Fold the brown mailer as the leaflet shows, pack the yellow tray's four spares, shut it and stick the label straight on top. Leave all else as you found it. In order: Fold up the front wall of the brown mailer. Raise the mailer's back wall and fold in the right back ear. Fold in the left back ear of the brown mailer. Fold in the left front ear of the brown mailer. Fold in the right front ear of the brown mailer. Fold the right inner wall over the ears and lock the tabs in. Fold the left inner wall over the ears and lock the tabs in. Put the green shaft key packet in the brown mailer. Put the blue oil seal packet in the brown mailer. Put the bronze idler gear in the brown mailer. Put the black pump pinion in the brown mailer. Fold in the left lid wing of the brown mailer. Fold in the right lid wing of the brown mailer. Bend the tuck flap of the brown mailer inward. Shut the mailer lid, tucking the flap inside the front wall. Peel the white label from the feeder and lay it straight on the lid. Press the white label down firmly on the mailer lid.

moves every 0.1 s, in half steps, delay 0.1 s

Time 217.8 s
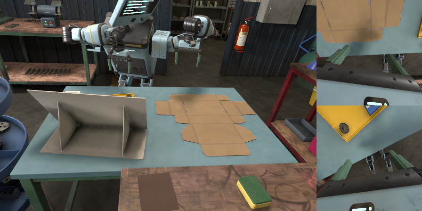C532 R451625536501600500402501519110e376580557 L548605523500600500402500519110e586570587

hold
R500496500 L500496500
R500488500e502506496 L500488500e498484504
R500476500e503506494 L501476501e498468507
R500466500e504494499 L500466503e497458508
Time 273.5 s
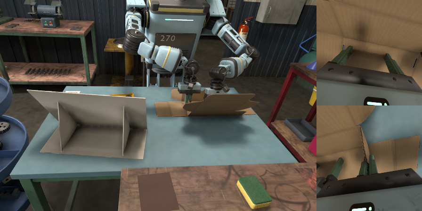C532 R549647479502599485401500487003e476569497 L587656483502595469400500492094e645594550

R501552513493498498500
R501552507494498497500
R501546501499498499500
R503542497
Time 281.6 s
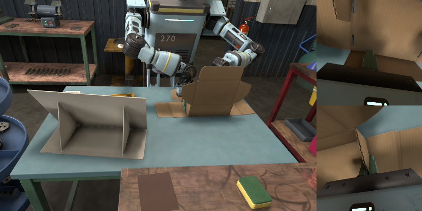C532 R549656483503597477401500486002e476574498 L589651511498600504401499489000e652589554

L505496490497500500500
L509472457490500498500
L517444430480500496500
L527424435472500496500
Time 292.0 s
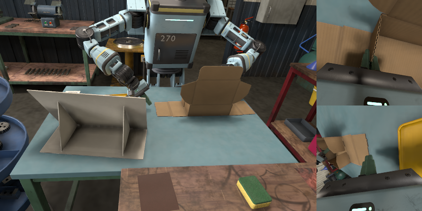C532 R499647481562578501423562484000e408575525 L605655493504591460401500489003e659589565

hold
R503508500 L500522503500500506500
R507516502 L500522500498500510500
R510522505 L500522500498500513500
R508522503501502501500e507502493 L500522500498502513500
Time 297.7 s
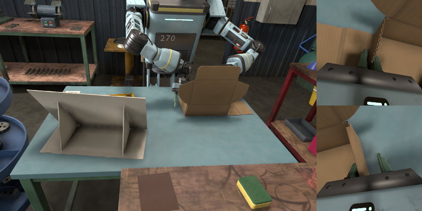C532 R541653485494587451401490494047e478569497 L604655492504591458401499489012e659589565

R510508493497502506490 L502522509504500499528
R526488498504500502500e521490500 L497514514
R525492501513500499481 L491504517504498499500
R515502505521500497500 L494490517506498497500
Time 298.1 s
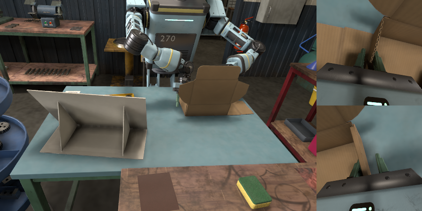C532 R543652485495589454401490493037e479568497 L603655493503591459401499490030e659590565

R504512507529498496500 L494458517508500500500
R502516509530496494500 L494424514513500502500
R502516509530496491500 L497412514515500502500e509454483
R502516509530498491500 L499416517518500502500
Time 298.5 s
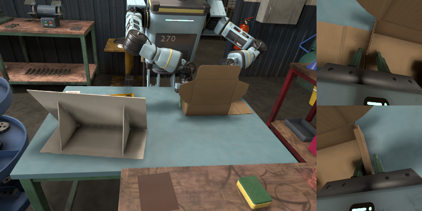C532 R546653487498596472401495490023e476569497 L602646496504593465401500489040e660586564

R503522506519498497500 L512428516518500508500
R500524503507500499476 L523446514516502515500
R501518504 L538468509515504522500
L545486505512506527500
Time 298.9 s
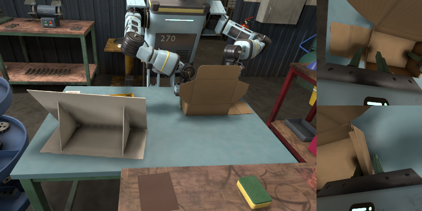C532 R546656488502599486401501488020e474572497 L604630499498597476401495489040e663578564

L551496502510506532500
R497518503 L555500501510506532460
R497518503500500503500 L572506502507504529500
L589514503503504527500
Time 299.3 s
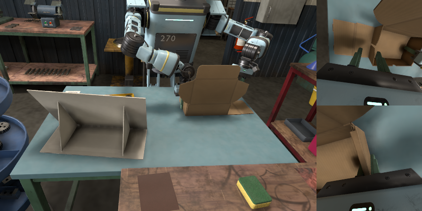C532 R546656488502599486401501488009e474572497 L615628501476596484404474492038e669574575

L596518504500504527500
L596522504499502528500
L590534504500502527500
L582550504500504527500e497514503
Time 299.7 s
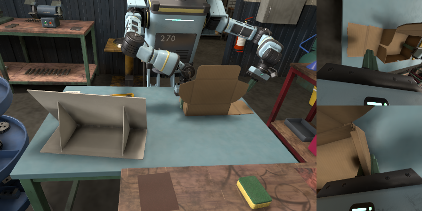C532 R546656488502599486401500488009e474572497 L635631502456589486411455494000e673572585

L566568504499504523500
L552576504498502518500
L530554503500502511500
L511520500500500503500
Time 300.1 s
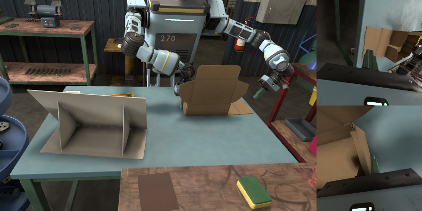C532 R546656488502599486401500488009e474572497 L650644503441579486420440496000e671578584

hold
hold
hold
hold
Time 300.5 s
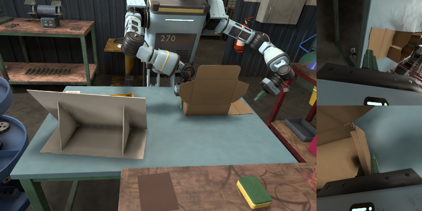C532 R546656488502599486401500488009e474572497 L651647504440578486421439496000e670579583

L500502497
hold
L500502497
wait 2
R499518501502500496500 L497510500
R500518500502500490500 L496520501
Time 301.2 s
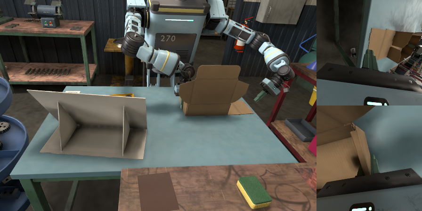C532 R546656488502599486401500488009e474572497 L651647503440579486421439496000e670579583

R500516500502500487500 L494524503
R500516500502500487500e480508502 L493522501
Re490506501 L493522501
L493522501
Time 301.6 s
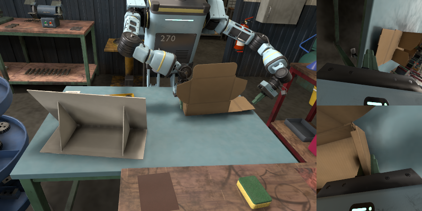C532 R546656488510599487401509487009e469572497 L649651504440578486421439496000e670581583

L483516499
L472506496
R503516500500502497500 L466502496
L468498494
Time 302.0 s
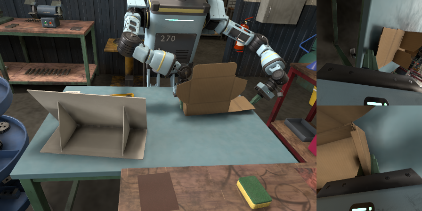C532 R546656488510599487401508487009e469572497 L645654504440579486421439496000e669582583

L466476496
L462450494500500500513
L449436492
R503516500 L455434492500500500517e510472502
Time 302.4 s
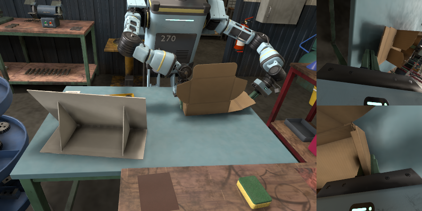C532 R546656488510599487401508488009e469572497 L638647503440579486421439496010e670580584

R503518500501500501500 L462438494502500493500e508468500
R503518500500500508500 L459444494502500485516
R500518500500500508500 L454450494504498478500
R500518500500500508500 L447458492503496473517
